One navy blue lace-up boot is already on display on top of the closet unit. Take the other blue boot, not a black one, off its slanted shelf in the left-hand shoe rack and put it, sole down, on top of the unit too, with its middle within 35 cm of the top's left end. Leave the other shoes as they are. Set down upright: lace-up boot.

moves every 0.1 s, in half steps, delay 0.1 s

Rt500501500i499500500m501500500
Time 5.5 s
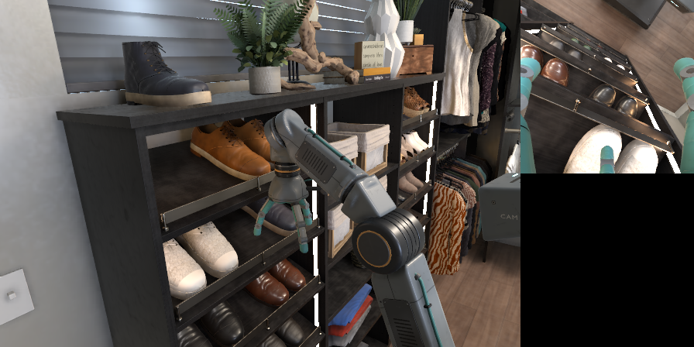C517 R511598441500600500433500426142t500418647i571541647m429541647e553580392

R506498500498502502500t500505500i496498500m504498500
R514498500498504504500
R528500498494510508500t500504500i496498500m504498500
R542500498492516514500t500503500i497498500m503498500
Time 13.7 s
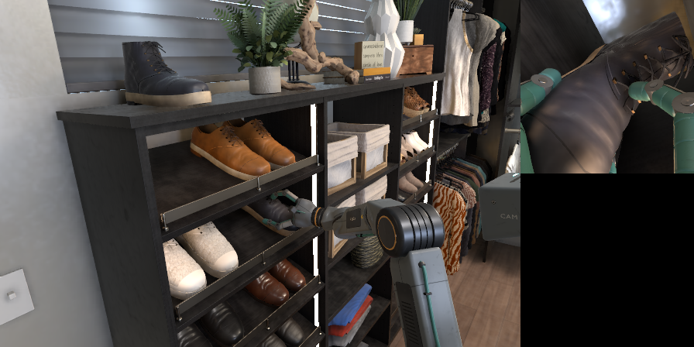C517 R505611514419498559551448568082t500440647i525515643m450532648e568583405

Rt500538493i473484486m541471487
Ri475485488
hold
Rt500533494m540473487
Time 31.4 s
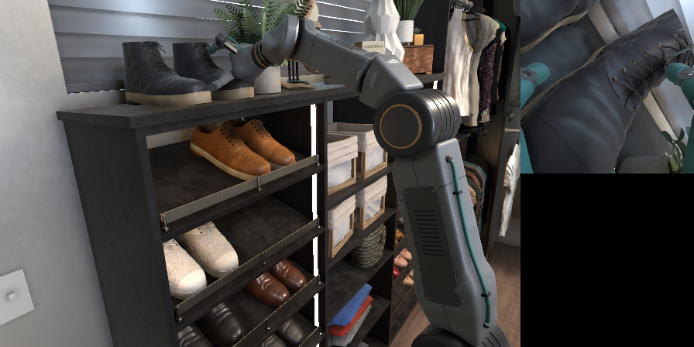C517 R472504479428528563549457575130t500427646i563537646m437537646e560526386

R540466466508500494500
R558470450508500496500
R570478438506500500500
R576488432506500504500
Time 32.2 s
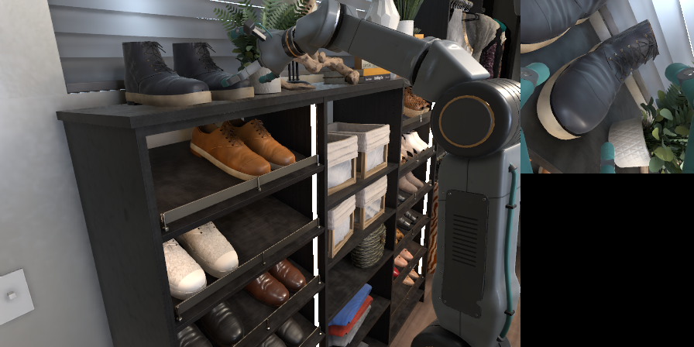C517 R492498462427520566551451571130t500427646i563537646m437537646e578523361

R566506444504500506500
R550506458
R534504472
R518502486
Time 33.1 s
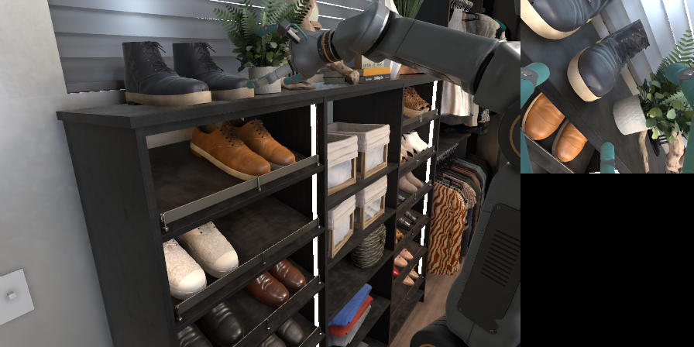C517 R504500451427516566552451570130t500427646i563537646m437537646e585524349

hold
R498500504
hold
hold
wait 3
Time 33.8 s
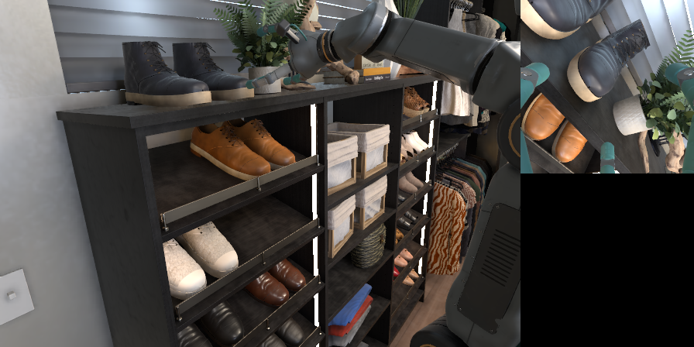C517 R503500451427516566552451570130t500427646i563537646m437537646e585524349

hold
hold
hold
hold
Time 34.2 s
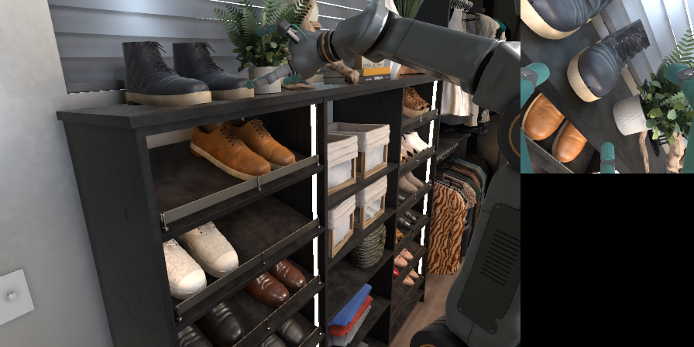C517 R503500451427516566552451570130t500427646i563537646m437537646e585524349

hold
hold
hold
hold
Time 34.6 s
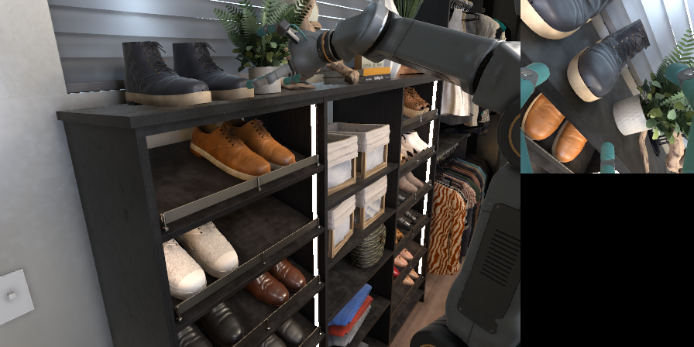C517 R503500451427516566552451570130t500427646i563537646m437537646e585524349

done
